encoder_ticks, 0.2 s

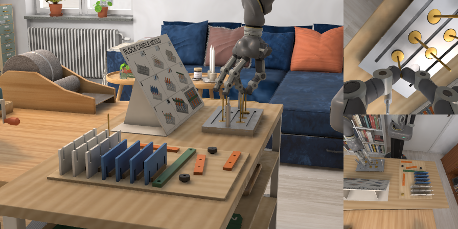R joints 41 26 9 110 -11 51 -98, 501 -267 889, 7 6 -100, 65 75 10, 0, tips 0 -12 175, 30 94 176, 0 10 178, -30 97 176. Torso joints 696. Camera -26 1428 1264, 41 -87 -26, -90 -43 -1
2518,2340,2148,3294,1921,2627,939,0,0,-12,175,30,94,176,0,10,178,-30,97,176,696

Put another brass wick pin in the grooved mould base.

2517,2346,2147,3297,1923,2614,944,0,0,-1,171,30,95,176,0,-8,170,-30,97,176,696
